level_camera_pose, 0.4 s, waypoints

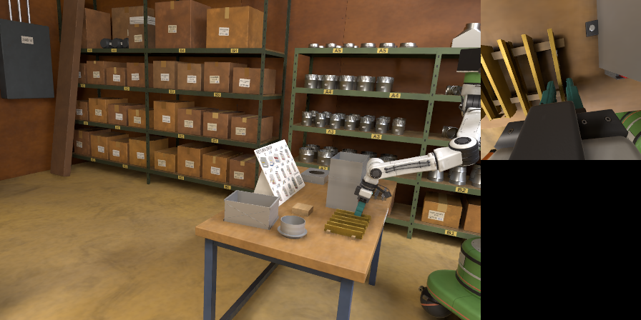R 563 568 1496, -19 98 10, 46 0 89, 23. Base. Camera 604, 1 22 97, 100 -4 0
R641642624481598510546500589023 B500500500

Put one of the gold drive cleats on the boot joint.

R641645624481598510546500589023
